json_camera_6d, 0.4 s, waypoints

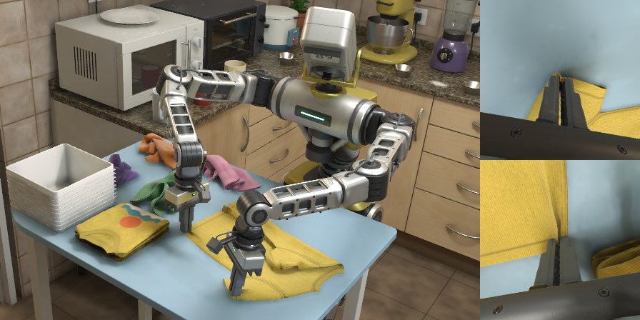R -141 173 1595, -8 90 44, -69 27 -67, 3. L -10 288 1372, -19 89 40, -36 -45 82, 5. Base. Camera 906, 6 -89 -46
{"right": {"position": [-0.141, 0.173, 1.595], "rotation": [0.718, 0.354, -0.599, -0.692, 0.268, -0.671], "gripper": 0.003}, "left": {"position": [-0.010, 0.288, 1.372], "rotation": [-0.914, -0.010, -0.405, -0.358, -0.447, 0.820], "gripper": 0.005}, "base": [0.000, 0.000, 0.000]}

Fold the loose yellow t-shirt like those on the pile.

{"right": {"position": [-0.134, 0.160, 1.595], "rotation": [0.717, 0.357, -0.598, -0.681, 0.177, -0.711], "gripper": 0.002}, "left": {"position": [0.012, 0.249, 1.363], "rotation": [-0.826, -0.050, -0.561, -0.490, -0.428, 0.759], "gripper": 0.000}, "base": [0.000, 0.000, 0.000]}
